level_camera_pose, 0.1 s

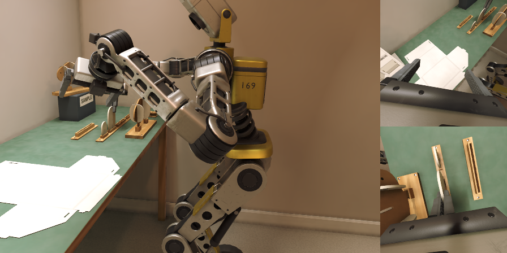R -340 344 1425, -4 94 -35, -99 0 12, 4. L -264 167 826, -50 65 57, 85 27 45, 110. Base. Camera 443, 1 28 96, 100 -4 0
R415586606496594465401500512004 L434542457450565557585527545110 B500500500

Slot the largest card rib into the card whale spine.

R415584606496594465401500512000
